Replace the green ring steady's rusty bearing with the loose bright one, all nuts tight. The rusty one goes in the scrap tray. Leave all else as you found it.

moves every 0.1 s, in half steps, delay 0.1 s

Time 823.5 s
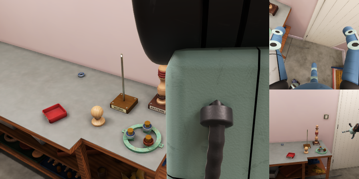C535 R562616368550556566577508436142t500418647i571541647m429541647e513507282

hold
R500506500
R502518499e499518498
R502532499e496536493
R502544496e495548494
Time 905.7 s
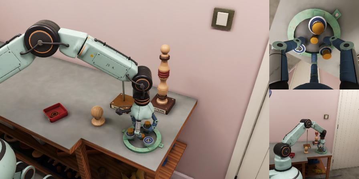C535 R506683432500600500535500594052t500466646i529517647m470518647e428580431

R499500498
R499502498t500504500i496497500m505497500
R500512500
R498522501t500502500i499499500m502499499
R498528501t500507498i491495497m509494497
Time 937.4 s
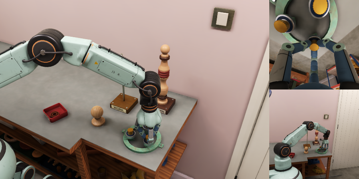C535 R511682421499600500587501451017t500484646i515508646m486508646e432585425

R500498500499612498500
R500498500500612500500
R500498500500612500500
R500498500500612500500
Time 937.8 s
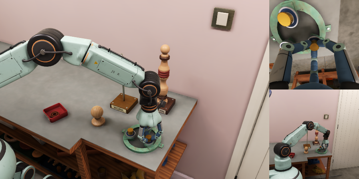C535 R511682421500600500511500401017t500484646i515508646m486508646e432585425

R500498500500610500500
R500498500500612500500
R500498500499612498500
R500498500499612498500
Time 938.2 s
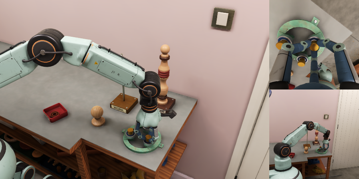C535 R512682421500600500442500418017t500484646i515508646m486508646e432585425

R500498500500606500500
R500498500500592500500
R500498500500554500500
R500498500500520500500
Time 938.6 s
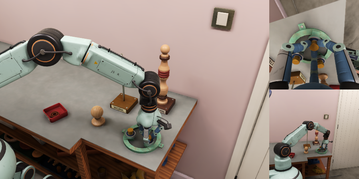C535 R512682421500600500402500482017t500484646i515508646m486508646e432584425

hold
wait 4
R499496498
hold
hold
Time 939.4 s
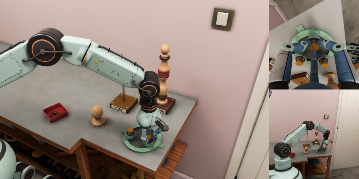C535 R512682421500600500400500490017t500484646i515508646m486508646e431584425

Rt500510495i487493493m512492493
R500496500500496500500t500499500i499500500m501500500
R500496500500480500500t500498500i502501500m498501500
R500498500500458500500t500496500i503502500m497502500
R500498500500428500500t500495500i505503500m496503500
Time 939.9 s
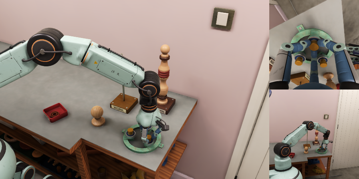C535 R512682421500600500401500484021t500481646i516509647m484509646e431584425

R500500500500404500500t500495500m496503500
R500502500500392500500
R500502500500388500500
R500500500500388500500
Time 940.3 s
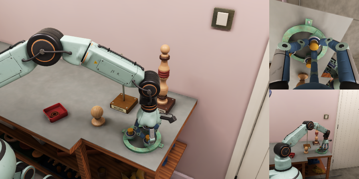C535 R512682421500600500431500427031t500476646i521512647m480512646e431584425

R500500500500386500500t500500501
R500500500500388500500m499500500
R500500500500388500500
R499500498500388500500
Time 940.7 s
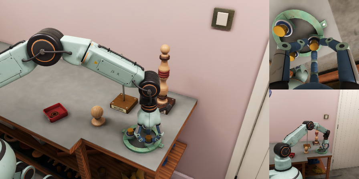C535 R512682421500600500508500400033t500476647i521512647m479512646e431584425

R500500500500388500500
R500500500498388501500
R500500500498390501500
R500500500500388500500
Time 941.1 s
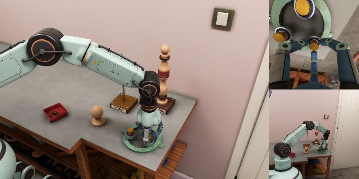C535 R512682421500600500579500439033t500476647i521512647m478512646e431584425

R500500500501390502500
R500500500501388502500
R500500500500390500500
R500500500500388500500
